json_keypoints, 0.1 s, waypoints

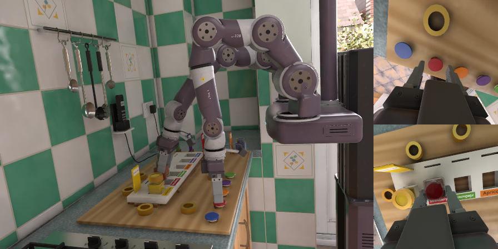R 534 114 105, 31 1 -95, 0 -100 -1, 49. L 306 237 56, 0 0 -100, 21 -98 0, 56. Base. Camera 122 1064 443, 30 -94 -18, -95 -29 -10
{"right": {"points": [496.6, 112.8, 218.8, 534.0, 148.5, 105.1, 534.1, 79.0, 104.6]}, "left": {"points": [305.3, 237.2, 176.3, 313.9, 200.0, 56.4, 297.8, 274.3, 56.3]}, "base": [0.0, 0.0, 0.000]}

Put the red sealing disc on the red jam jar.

{"right": {"points": [489.2, 113.6, 217.5, 526.9, 143.7, 103.7, 526.5, 84.3, 103.4]}, "left": {"points": [302.4, 236.5, 165.6, 310.5, 199.0, 45.7, 294.8, 273.4, 45.5]}, "base": [-0.4, -0.1, 0.000]}
